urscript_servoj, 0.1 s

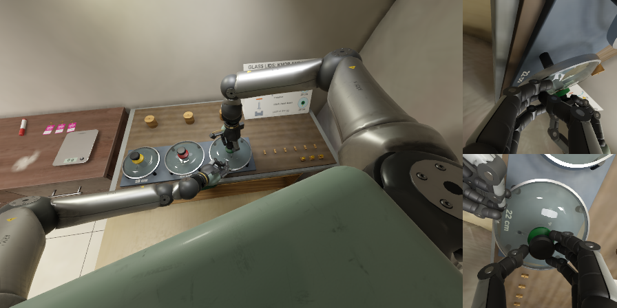R joints 84 37 -103 101 -74 -8 148, 500 -186 116, 1 0 -100, 100 9 1, 41, tips 0 -27 144, 23 24 146, 0 32 147, -23 16 144. L joints 58 28 -114 109 9 -33 -58, 427 -116 78, 41 -71 -58, 89 18 42, 0, tips 0 6 140, 23 10 139, 0 -5 146, -23 7 141. Torso joints 824. Base. Camera 114 -25 737, 47 -20 -86, -38 -92 0
servoj([1.4714, 0.6542, -1.7966, 1.7566, -1.2954, -0.1395, 2.5776]) # right
rq_move(172) # right
set_thumb([0.000, -0.027, 0.144]) # right
set_index([0.023, 0.024, 0.146]) # right
set_middle([0.000, 0.032, 0.147]) # right
set_ring([-0.023, 0.016, 0.144]) # right
servoj([1.0169, 0.4939, -1.9911, 1.9098, 0.1587, -0.5786, -1.0112]) # left
rq_move(255) # left
set_thumb([0.000, 0.006, 0.140]) # left
set_index([0.023, 0.010, 0.139]) # left
set_middle([0.000, -0.005, 0.146]) # left
set_ring([-0.023, 0.007, 0.141]) # left
set_torso([0.824])
set_base([0.000, 0.000, 0.0000])

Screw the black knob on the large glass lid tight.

servoj([1.4930, 0.6533, -1.8280, 1.7537, -1.2715, -0.1209, 2.1650]) # right
rq_move(149) # right
set_thumb([0.000, -0.033, 0.144]) # right
set_index([0.023, 0.035, 0.146]) # right
set_middle([0.000, 0.036, 0.146]) # right
set_ring([-0.023, 0.030, 0.146]) # right
servoj([1.0152, 0.4889, -1.9901, 1.8967, 0.1557, -0.5703, -1.0070]) # left
set_thumb([0.000, 0.014, 0.143]) # left
set_index([0.023, -0.002, 0.146]) # left
set_middle([0.000, -0.006, 0.147]) # left
set_ring([-0.023, -0.003, 0.146]) # left
